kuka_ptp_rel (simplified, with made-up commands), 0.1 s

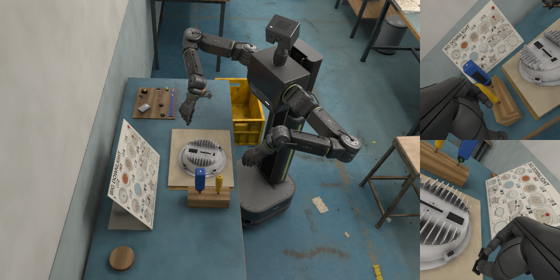R joints 102 47 -107 120 63 -54 55, 493 -94 147, -1 -1 -100, 87 49 -1, 3, tips 13 28 104, 14 49 105, 5 38 53, -9 36 47, -18 35 43. L joints 132 93 -118 127 90 -66 11, 420 327 221, 0 0 -100, -91 42 0, 25, tips 13 -13 105, 13 -65 105, 5 -36 63, -8 -34 55, -18 -33 50. Torso joints 691. Base. Camera 1116 1035 1410, -38 -56 -74, -86 51 5

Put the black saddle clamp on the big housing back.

R: PTP_REL {A1 -0.78, A2 -3.57, A3 0.22, A4 -1.48, A5 -0.69, A6 0.86, A7 0.22}
R: GRIP(0.0)
L: PTP_REL {A1 0.07, A2 -0.03, A3 0.07, A4 -0.01, A5 0.08, A6 -0.10, A7 0.02}
L: GRIP(25.5)
